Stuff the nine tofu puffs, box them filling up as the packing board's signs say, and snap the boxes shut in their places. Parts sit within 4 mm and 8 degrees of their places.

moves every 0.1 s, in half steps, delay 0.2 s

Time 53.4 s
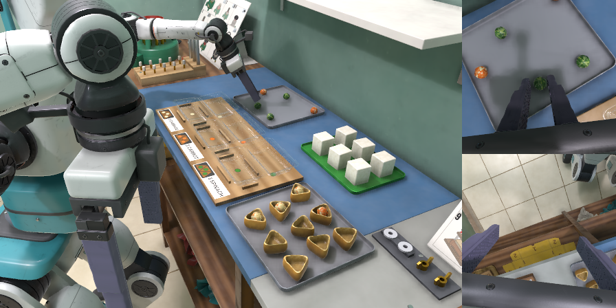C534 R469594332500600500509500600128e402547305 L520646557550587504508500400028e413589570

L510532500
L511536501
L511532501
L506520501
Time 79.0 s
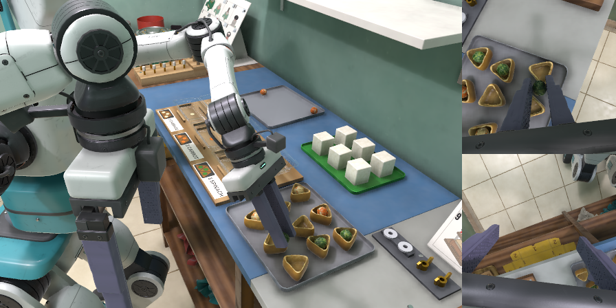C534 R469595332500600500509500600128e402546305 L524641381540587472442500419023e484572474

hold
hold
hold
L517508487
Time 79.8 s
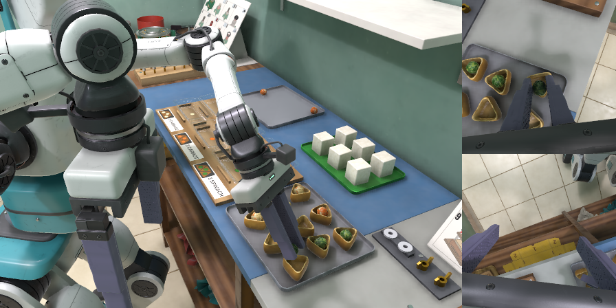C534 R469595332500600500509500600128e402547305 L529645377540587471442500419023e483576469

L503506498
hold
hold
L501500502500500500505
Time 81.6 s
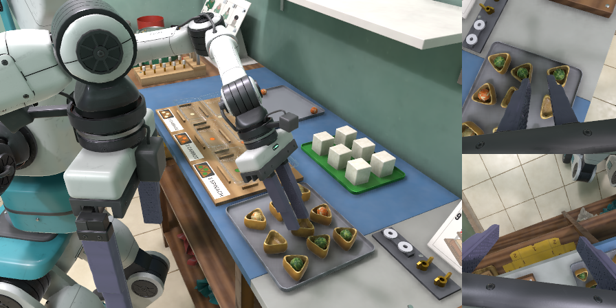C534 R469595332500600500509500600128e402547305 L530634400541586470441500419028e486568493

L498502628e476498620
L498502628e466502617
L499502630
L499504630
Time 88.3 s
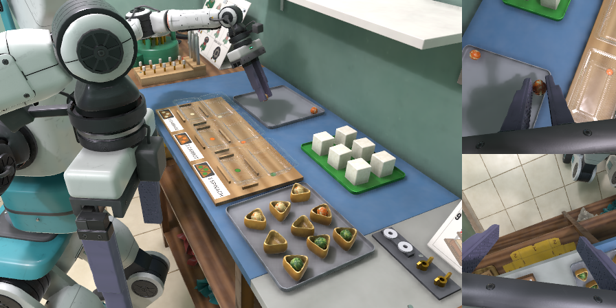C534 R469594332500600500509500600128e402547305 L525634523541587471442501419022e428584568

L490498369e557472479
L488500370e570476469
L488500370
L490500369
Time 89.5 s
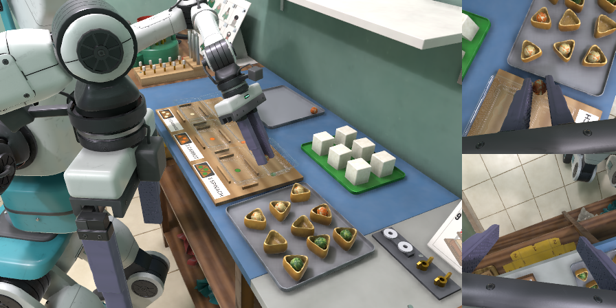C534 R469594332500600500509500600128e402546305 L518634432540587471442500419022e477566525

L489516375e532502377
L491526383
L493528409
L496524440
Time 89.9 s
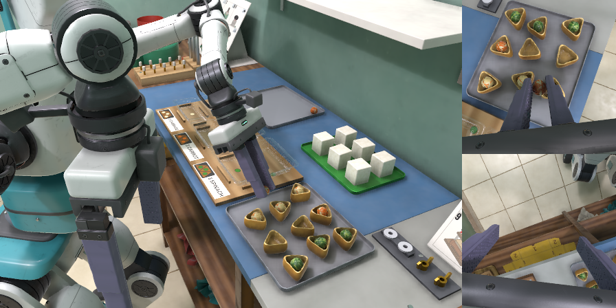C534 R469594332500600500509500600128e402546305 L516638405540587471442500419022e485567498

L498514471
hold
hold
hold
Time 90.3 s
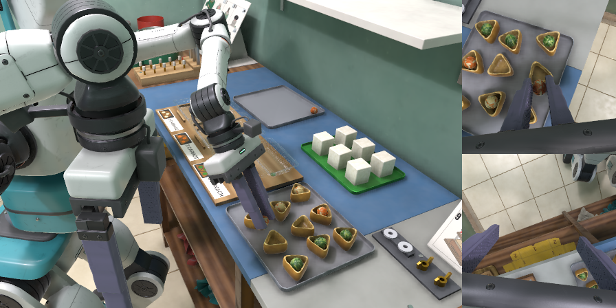C534 R469595332500600500509500600128e402546305 L515641396540587471442500419022e486569490

hold
L519508488
L536518478
L531528478
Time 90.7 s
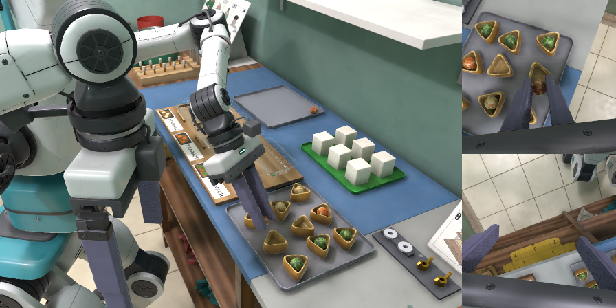C534 R469594332500600500509500600128e402546305 L515641396540587470441500419022e486570489

L517528487
L508518494
hold
hold
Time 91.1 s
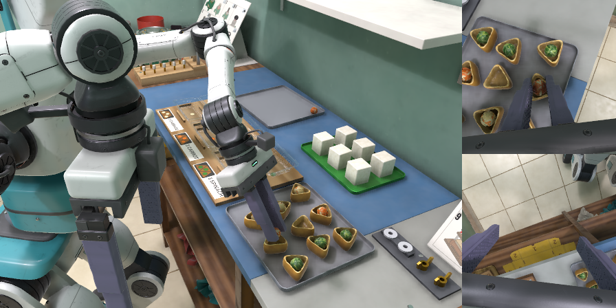C534 R469595332500600500509500600128e402546305 L521647392540587471441500419022e486574485

hold
hold
L500500500500500500506
hold
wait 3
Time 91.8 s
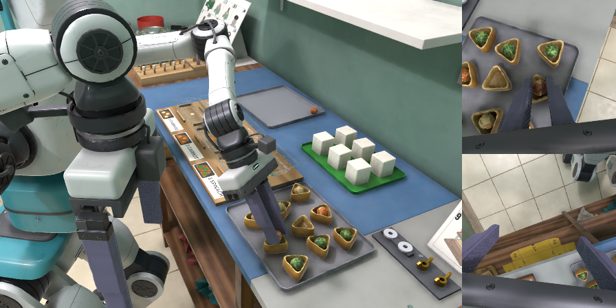C534 R469594332500600500509500600128e402546305 L521647392540587470441500419022e486574485

hold
L500492503
L503468508
L507448522
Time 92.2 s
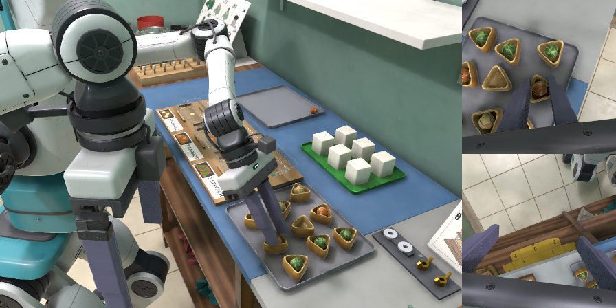C534 R469595332500600500509500600128e402546305 L521646392540587470441500419028e486574486

L517442555499500498500
L530450591498500497500
L535472614496500495500e485486612
L537492623e478496615
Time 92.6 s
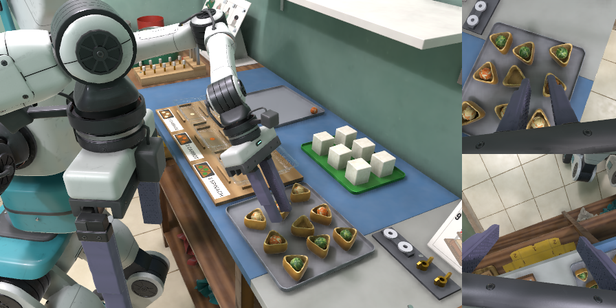C534 R469595332500600500509500600128e402546305 L526634407542585469441500419028e485568498

L538500625498500497500e471510616
L539502626496500495500e463516612
L538502628496500495500e455518603
L538500625498498497500e449518595
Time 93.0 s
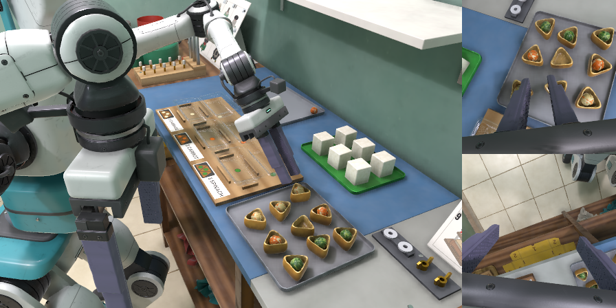C534 R469594332500600500509500600128e402547305 L533634432545583467441500419028e479570524

L538500625499498496500e446520584
L539502626498500494500e443522577
L539502626496500495500
L539500626496500495500
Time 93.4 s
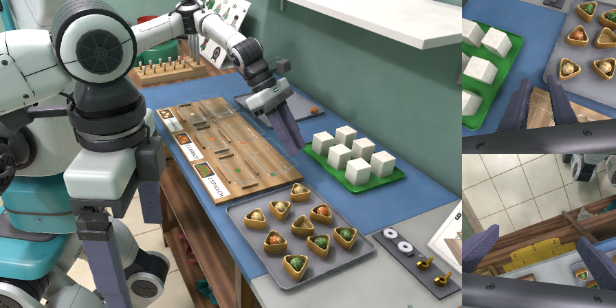C534 R469594332500600500509500600128e402547305 L543634463548580465441500419028e466574544

L538498625498500494500
L538500625498500494500
L539500626496500495500
L539500626498500497500
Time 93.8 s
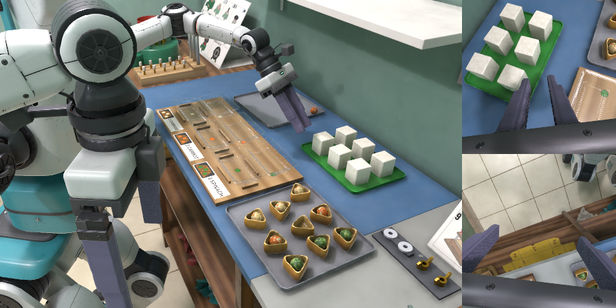C534 R469595332500600500509500600128e402547305 L550634487551578463441500419028e454580556

L539498626499500496500e480510513
L538502625498500494500e486506508
L538508625498500494500
L537518623499500496500
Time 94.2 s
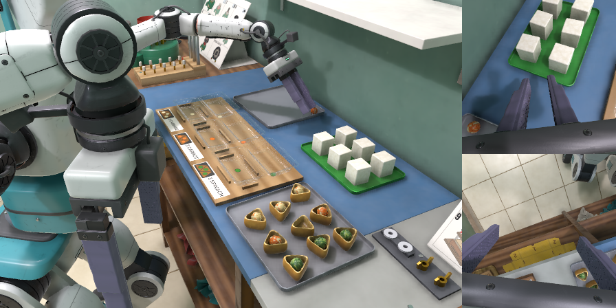C534 R469595332500600500509500600128e402547305 L558634515553575461441499419028e449583559

L535536614499500496500
L531548600499498496500
L525546575499498496500
L515534549
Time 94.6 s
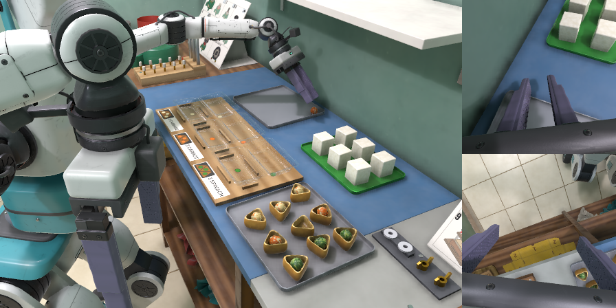C534 R469594332500600500509500600128e402547305 L566642542556572459441499419028e454588556

L507516522
L502504506
hold
hold
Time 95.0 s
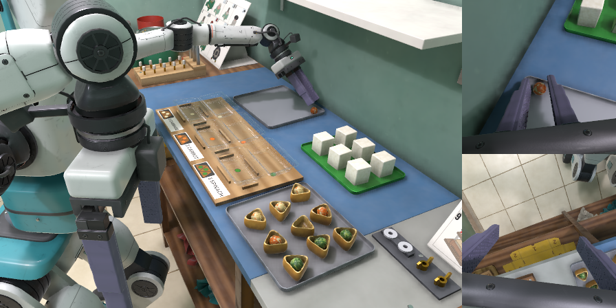C534 R469594332500600500509500600128e402547305 L568645546556572459442500419028e458590553

L504514499
L510528497
L511534494
L509530495
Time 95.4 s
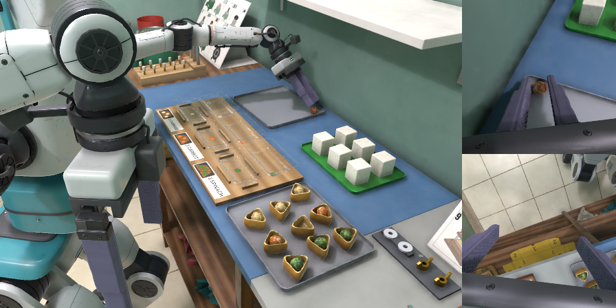C534 R469594332500600500509500600128e402547305 L569648546556572460442500419028e459592552

L506516498
hold
L500500500
hold
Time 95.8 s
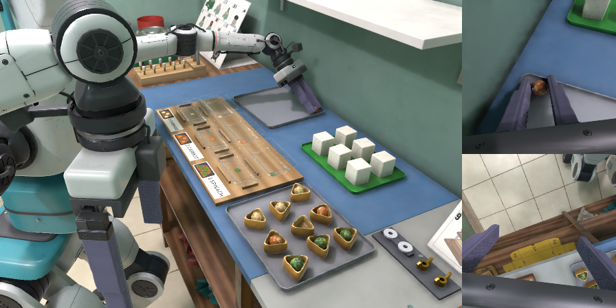C534 R469595332500600500509500600128e402547305 L570652545556572460442500419028e461594550

L500500500500500500497
L500500500
hold
hold
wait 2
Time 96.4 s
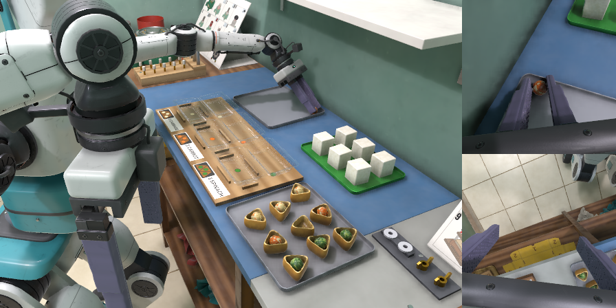C534 R469595332500600500509500600128e402547305 L570652545556572460442500419025e461594551

hold
L500500500500500500497
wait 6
L498474494
L496446485
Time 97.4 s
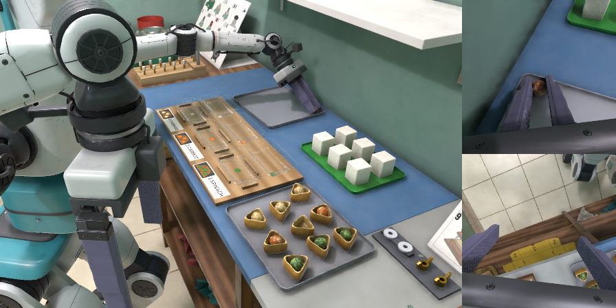C534 R469595332500600500509500600128e402547305 L570652545556572460442500419023e461594551

L489424463
L482418438501500502500
L475440408502500503500e467462523
L468470386e475470517
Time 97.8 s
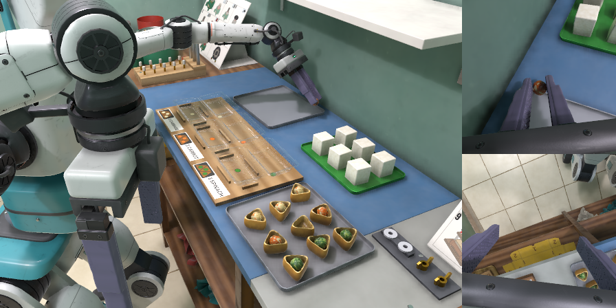C534 R469594332500600500509500600128e402547305 L568637537556572460442500419023e455587555

L465490376500500503500
L464498374501502504500
L464500374
L462500372500500503500
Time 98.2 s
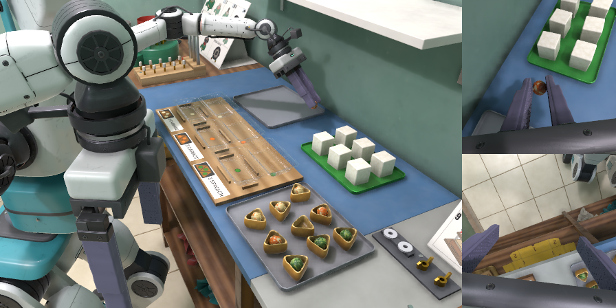C534 R469594332500600500509500600128e402547305 L560633508555574461442501419022e451582558

L464500374501500504500
L465500373
L465502376501500504500e540478467
L465500376e547474456
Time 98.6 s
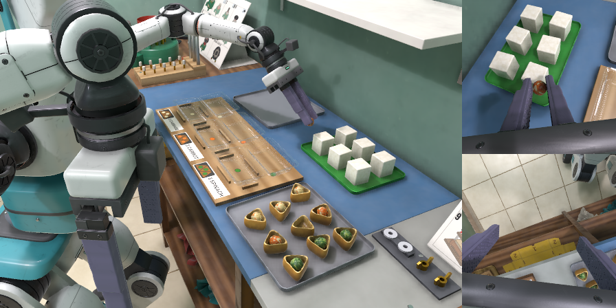C534 R469594332500600500509500600128e402547305 L553634483553576462442501419022e456579554

L465500376501500504500e553478447
L465502376e555480437
L464500374501500502500e555480430
L464500374502500503500e555480420
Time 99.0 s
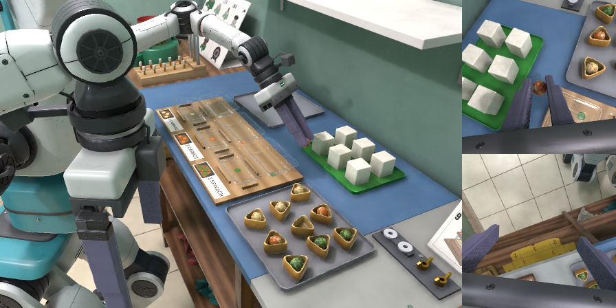C534 R469595332500600500509500600128e402546305 L544634453551578463442500419022e468574542

L465502376e553486409
L466506377500500503500e546488406
L467518382500500503500e542498400
L469526390501500502500e534506403
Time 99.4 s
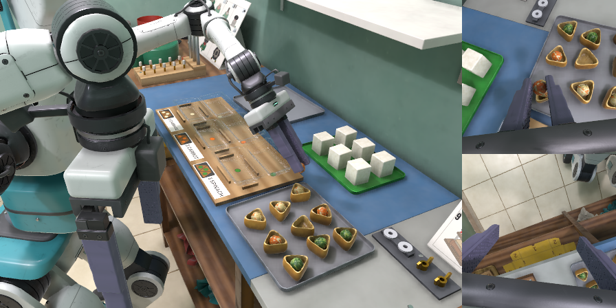C534 R469594332500600500509500600128e402546305 L536635425550579464442500419022e479570523

L475528415e523510422
L483522442
L492514473
hold
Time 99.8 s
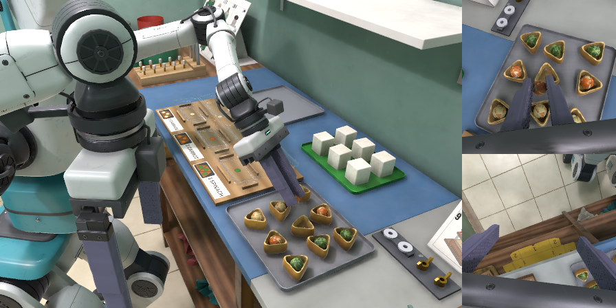C534 R469595332500600500509500600128e402547305 L532640409549580465442500419022e485572505

L500500500
hold
hold
L516508488
L532518476
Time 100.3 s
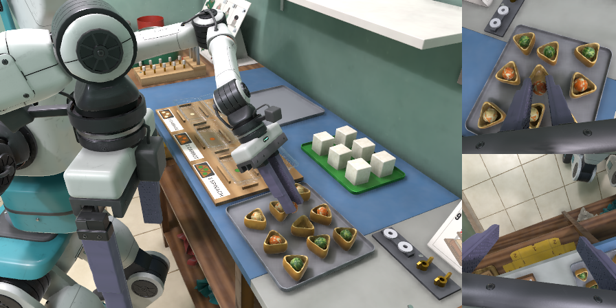C534 R469595332500600500509500600128e402547305 L531641408549580465442500419022e485572504

L529526478
L517528487
L508518494500500500500
hold
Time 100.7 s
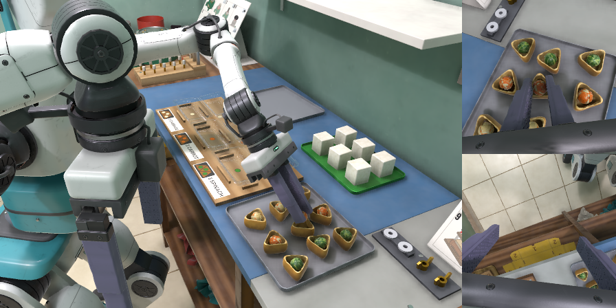C534 R469595332500600500509500600128e402547305 L537646404549580465442500419022e487576499

hold
hold
L500500500500500500527
hold
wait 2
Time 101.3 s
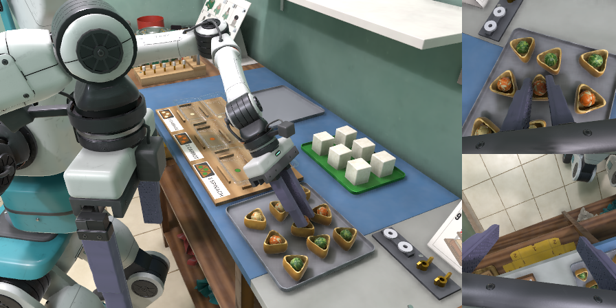C534 R469595332500600500509500600128e402547305 L537646404549580465442500419022e487577498

hold
hold
hold
L500486503
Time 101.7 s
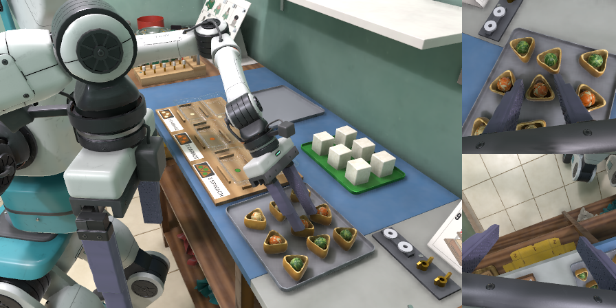C534 R469595332500600500509500600128e402547305 L537646404549580465442500419049e487577498

L501462504500502500500
L500460533500508500500
L500478576500516500500e483484586
L501494603500522500500
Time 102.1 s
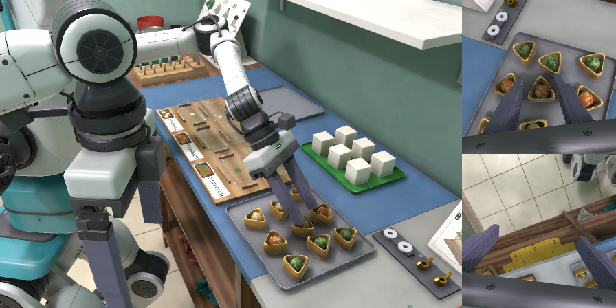C534 R469595332500600500509500600128e402547305 L537641406548580464440500420049e486574503

L497504608498526501500
L498510592498522501500
L498510567500516500500
L499508538
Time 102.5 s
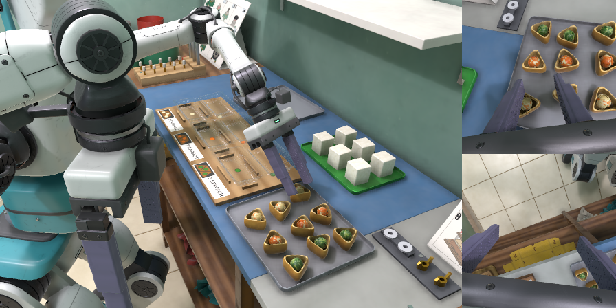C534 R469594332500600500509500600128e402547305 L537641429541579455427499432049e479575526

L501504514501504502500
hold
hold
L499502498
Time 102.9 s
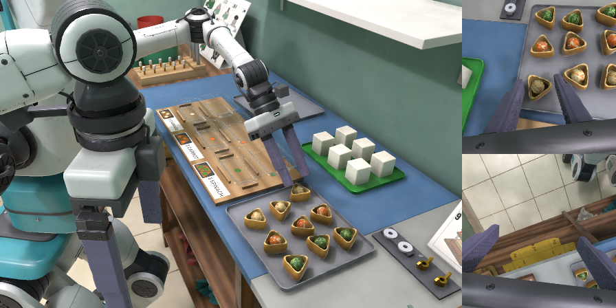C534 R469594332500600500509500600128e402547305 L537642434539580454424499435049e477577531

L504514495
L507528492
L508534491
L507530492
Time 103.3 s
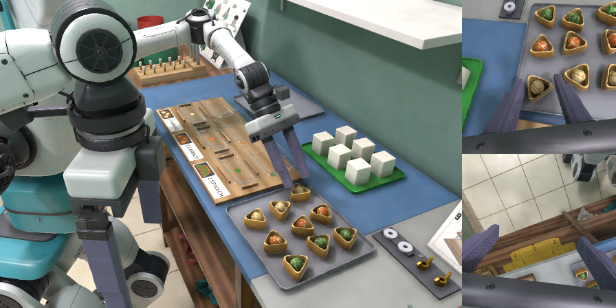C534 R469595332500600500509500600128e402547305 L538645433539580454424500435049e478578529

L504518495
hold
hold
hold
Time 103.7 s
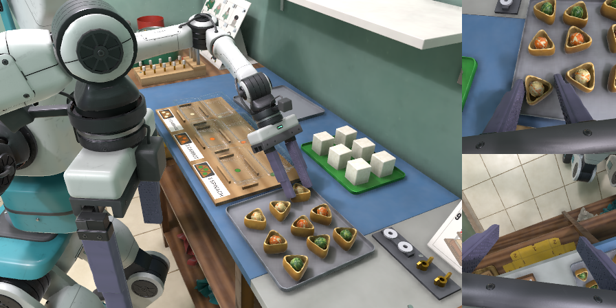C534 R469595332500600500509500600128e402547305 L539649431539580454424500435049e479580528

L501498502500500500497
hold
L500500500
hold
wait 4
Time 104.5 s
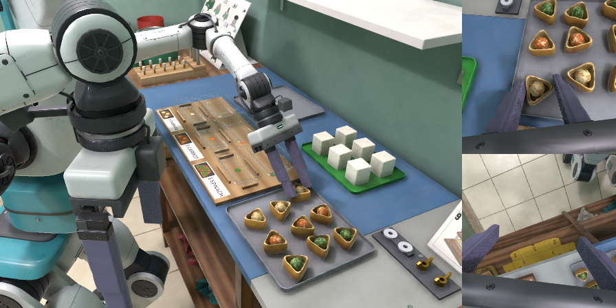C534 R469595332500600500509500600128e402547305 L539649431539580454424500435045e479580528

L500500500500500500497
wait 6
L500474503e497482502
L495446509e492470509
L477430533500504500500e474468538
L460432559500506500500e456472561
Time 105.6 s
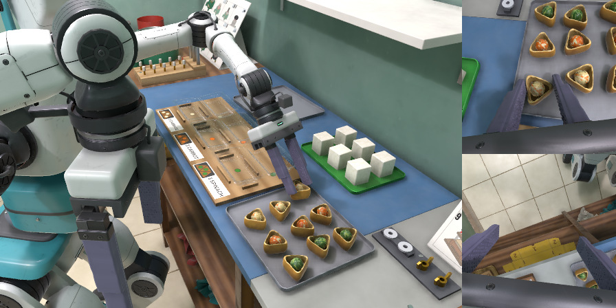C534 R469595332500600500509500600128e402546305 L537641433539580454424500435045e478577529

L445456585500506500500
L432486602500508500500
L429500610500508500500
L427502612501508502500
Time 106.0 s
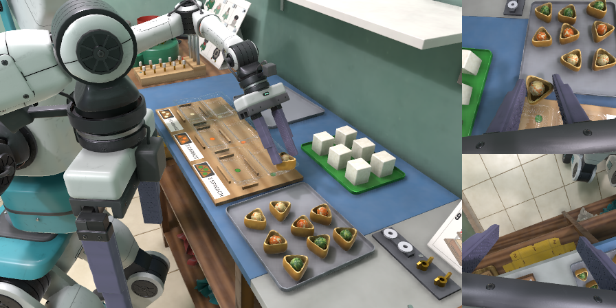C534 R469595332500600500509500600128e402547305 L527633450537580452421500439045e464575547

L426502610501510502500
L426502610501510502500
L427502612501510502500
L425502613501510502500
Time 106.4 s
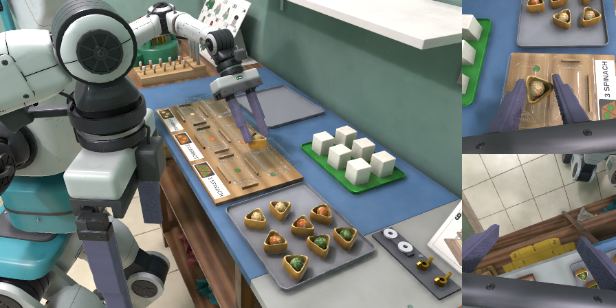C534 R469595332500600500509500600128e402547305 L509633477534579450417500444045e438581564

L424504611501510502500
L426504610501510502500e372544508
L427502612501508502500e385542495
L427502612500508503500e393538486
